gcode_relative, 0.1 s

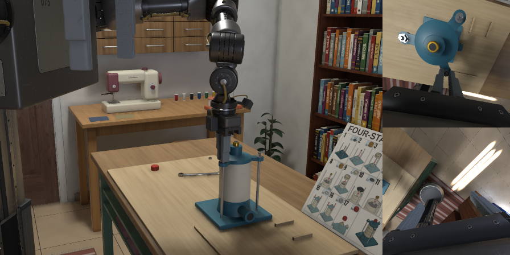R 425 -435 537, 0 0 -100, 0 -100 0, 110. L 468 198 209, 1 1 -100, 58 -81 0, 13. Base. Camera 622 -880 579, -21 94 -26, 98 22 0

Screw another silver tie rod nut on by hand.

T2 G91 G1 X-0.1 Y0.0 Z0.0 A0.3 B-0.2 C-11.7 S10.5
